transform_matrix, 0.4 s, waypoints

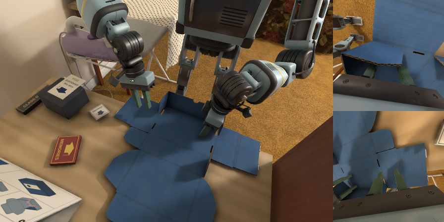R 455 -155 68, 19 27 -94, -9 -95 -29, 31. L 438 77 16, 6 -17 -98, 99 -8 7, 50. Base. Camera 838 42 565, -60 -17 -78, -33 94 4
right matrix: 0.978 -0.086 0.192 0.455 -0.137 -0.954 0.266 -0.155 0.160 -0.286 -0.945 0.068; gripper: 0.031
left matrix: 0.087 0.995 0.055 0.438 0.983 -0.076 -0.168 0.077 -0.162 0.069 -0.984 0.016; gripper: 0.050
base: 0.000 0.000 0.000

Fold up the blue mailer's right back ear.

right matrix: 0.917 -0.066 0.393 0.514 -0.196 -0.933 0.301 -0.173 0.347 -0.353 -0.869 0.097; gripper: 0.076
left matrix: 0.131 0.968 0.212 0.436 0.979 -0.093 -0.183 0.077 -0.158 0.231 -0.960 0.006
